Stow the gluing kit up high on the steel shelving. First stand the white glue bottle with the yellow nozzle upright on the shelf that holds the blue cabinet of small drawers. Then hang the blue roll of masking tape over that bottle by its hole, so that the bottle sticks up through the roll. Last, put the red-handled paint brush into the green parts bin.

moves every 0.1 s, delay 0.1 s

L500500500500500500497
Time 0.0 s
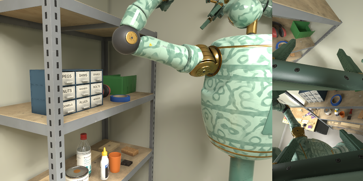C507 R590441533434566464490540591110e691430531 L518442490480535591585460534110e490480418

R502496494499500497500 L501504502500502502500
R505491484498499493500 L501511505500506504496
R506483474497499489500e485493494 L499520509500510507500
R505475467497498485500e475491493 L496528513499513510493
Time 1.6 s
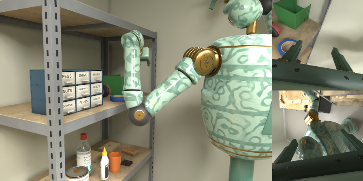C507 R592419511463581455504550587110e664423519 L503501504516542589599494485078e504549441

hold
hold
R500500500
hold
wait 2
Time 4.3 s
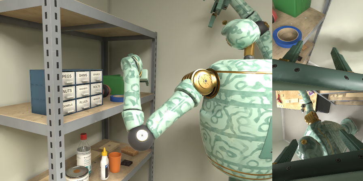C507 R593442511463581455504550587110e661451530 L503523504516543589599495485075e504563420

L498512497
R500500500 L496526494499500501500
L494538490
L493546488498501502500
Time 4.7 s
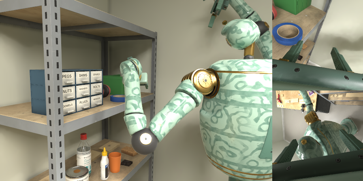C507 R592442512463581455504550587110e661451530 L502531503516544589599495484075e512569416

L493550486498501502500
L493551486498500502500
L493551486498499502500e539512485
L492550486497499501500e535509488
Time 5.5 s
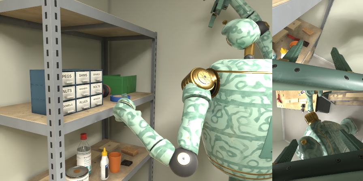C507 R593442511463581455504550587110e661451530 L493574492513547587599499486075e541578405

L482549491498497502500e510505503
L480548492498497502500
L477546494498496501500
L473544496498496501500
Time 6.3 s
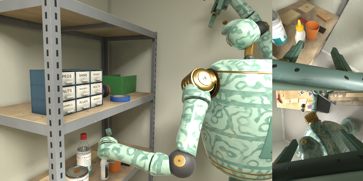C507 R592442511463581455504550587110e661451530 L470613489504551586600501495075e533581415

L470520505497497499500
L479513503
L490506501
L497501500
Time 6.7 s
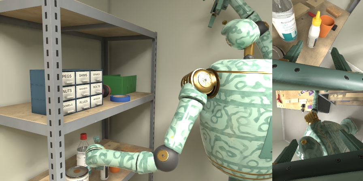C507 R592442511463581455504550587110e661451530 L458621490502554584600499498075e525580421

hold
hold
L499501510495500500500
L497504521490500501500
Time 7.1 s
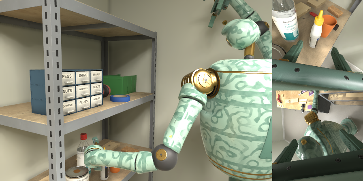C507 R593442511463581455504550587110e661451530 L458621491502555584600500498075e524580421

L497506529487500501500e487499516
L497508533486501500497e484499521
L498513532488501500497
L499518527490500501500
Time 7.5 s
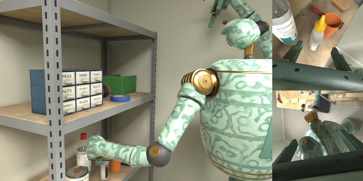C507 R593442512463581455504550587110e660451530 L456624504502570572600499497072e517580430

L500520523493500501500
L502520521494500501496
L502519519495500500500
L501516515496500500500
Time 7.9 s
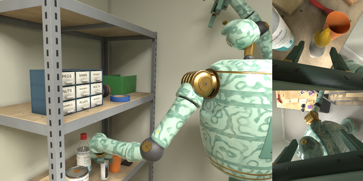C507 R592442511463581455504550587110e660451530 L456633514502577564600500497068e514580439

L501509508
L501502502
hold
L500499499500500500495
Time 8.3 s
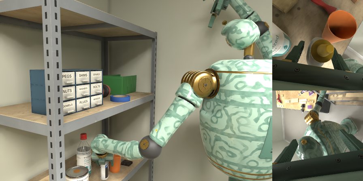C507 R592442512463581455504550587110e660451530 L456637517502579562600500497068e514580442

hold
L500499501500500500495
hold
L500500500500500500495
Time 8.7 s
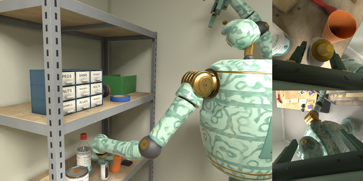C507 R592442512463581455504550587110e660451530 L456637517502579562600500497057e514580442

hold
L501499499500500500495
hold
L500500500500500500495
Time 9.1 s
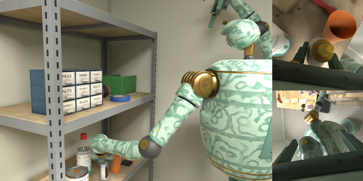C507 R592442511463581455504550587110e660451530 L457637517502579561600500497047e514580442

hold
L500499500500500500495
hold
L500498500
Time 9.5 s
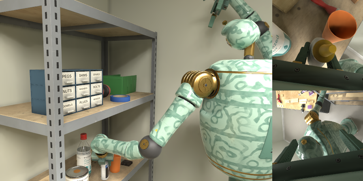C507 R592442511463581455504550587110e660451530 L456637517502579561600499497040e514580442

L500491500
L500483500500500501495
L500481500e500498495
L501483499
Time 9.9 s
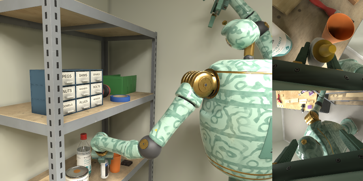C507 R592442511463581455504550587110e661451530 L456633517501579561600500497040e513580440

L501489500
hold
hold
hold
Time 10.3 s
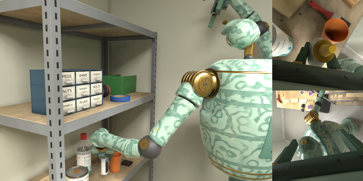C507 R592442511463581455504550587110e661451530 L457629517502579561600500497040e513579439

L509495491
L520491482
L532487474500501500500
L538482470e526502460
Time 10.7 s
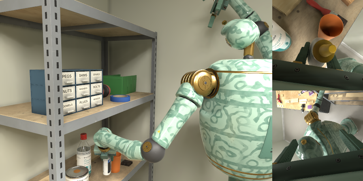C507 R592442512463581455504550587110e661451530 L464626511501579561600501497040e519580429

L539477469500502499500e527499460
L539472472
L536466476
L532460479501501500500
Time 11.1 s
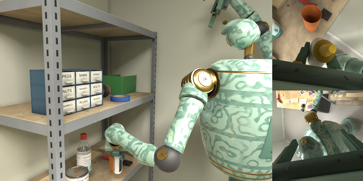C507 R592442511463581455504550587110e661451530 L481615499503579561600500495040e529578412

L526454484
L521450489e500487483
L515447496e491488491
L509445501500499499500e481487497
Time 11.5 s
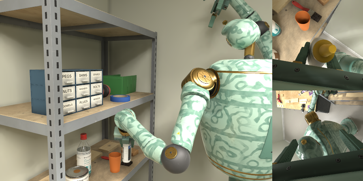C507 R593442511463581455504550587110e661451530 L490594493503579561600501494040e530572404

L505444506e473486502
L503444509501498500500
L503444513501497500500
L504445515501497500500
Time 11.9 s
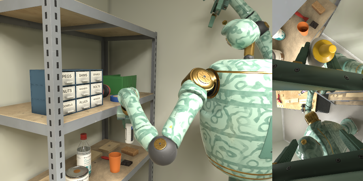C507 R592442511463581455504550587110e661451530 L492570496501579561600500497040e517565406

L504446518501496500500
L505447521501495500500
L507449524501494500500
L509450525501493500500
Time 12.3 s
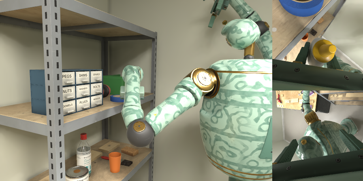C507 R592442511463581455504550587110e661451530 L495548505497579561600500505040e499552417

L511452528501492500500
L512455531501491500500
L512459535501490500500
L509463540501488500500
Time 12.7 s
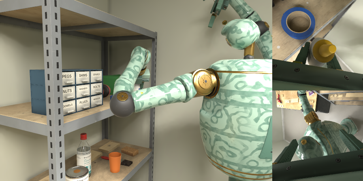C507 R592442511463581455504550587110e661451530 L499529518488580559598500519040e485526429

L501471545501487500500
L493480548501486500500
L485491550502486500500
L479499550502486501500e509459540
